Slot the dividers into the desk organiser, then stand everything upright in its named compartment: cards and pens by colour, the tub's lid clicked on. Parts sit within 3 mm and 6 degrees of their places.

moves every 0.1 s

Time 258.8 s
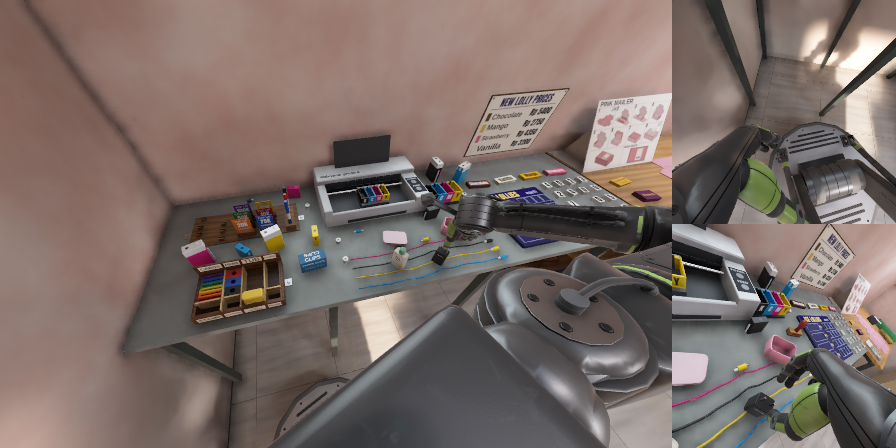C549 R584630346500600500564500577037t515521624i524573625m506573625r490540566l479539560e620550281 L447698221567574496553448433096t515512623i521394624m504394625r487393622l472396602e463613150 E467548

hold
R498499500
hold
R498501500t500502500m500499500
R499508499t500510499i500496500m500495499r500500499l500501499
R499515499t500503500i500499500m500498500r499500500l500501500
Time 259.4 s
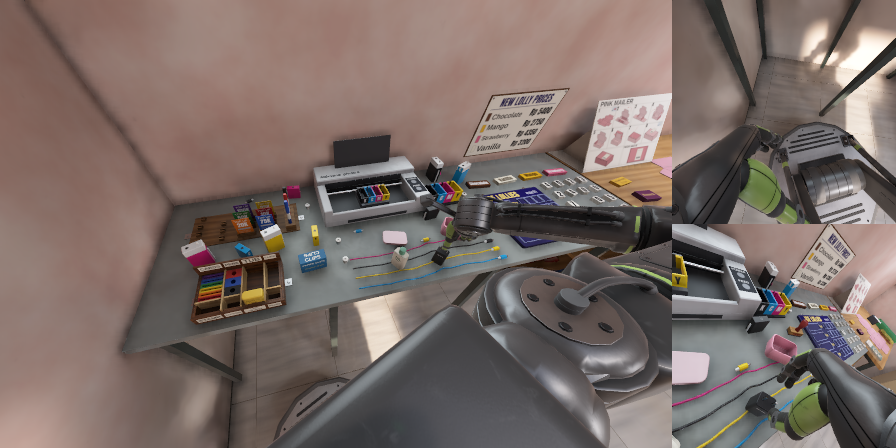C549 R583631346500600500564500577033t515524624i524572625m506572625r490540566l479539559e620550282 L447698221567574496553448433096t515512623i521394624m504394625r487393622l472396602e463613150 E467548

R499520499t500498500
R498520500t500495501m500502501r500500501l500500501
R498517500
R499514500t500504500i500497500m500495500
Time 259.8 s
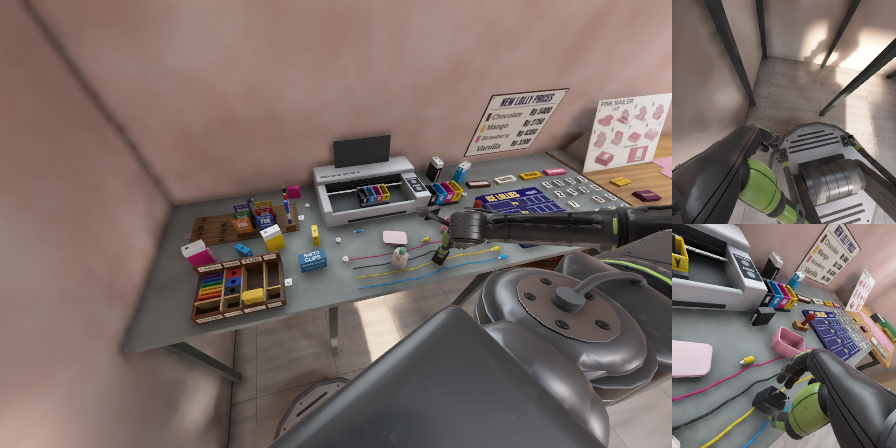C549 R583640346500600500564500577035t515522624i524571625m506572626r490540566l478539560e618551287 L447698221567574496553448433096t515512623i521394624m504394625r487393622l472396602e463613150 E467548

R499511500
R499507500t500505500i500496501m500494500
Rt500504500i500497500m500496500
Rt500503500i500496500
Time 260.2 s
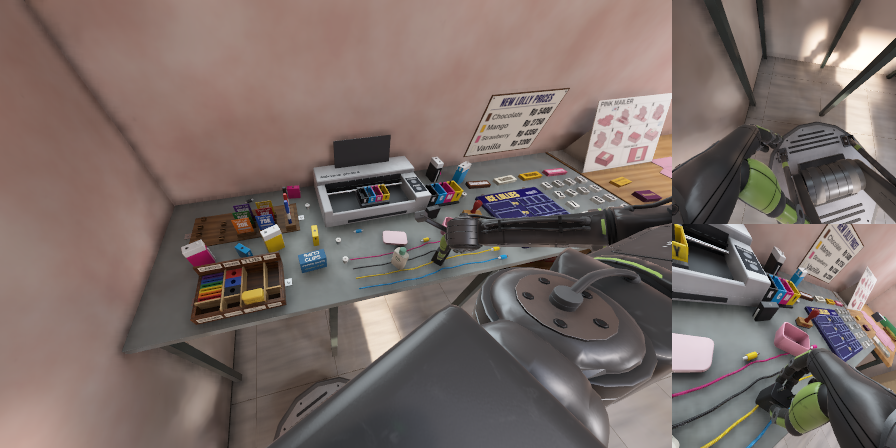C549 R583643346500600500564500577024t515527624i524567625m506565626r490540566l478539560e617551289 L447698221567574496553448433096t515512623i521394624m504394625r487393622l472396602e463613150 E467548

Rt500507498i500497499m500496498r500500499l500500499
Rt501517495i499493498m500492496r500500497l501500497
Rt502526490i498488496m499487494
R498499501r500500497l501500497
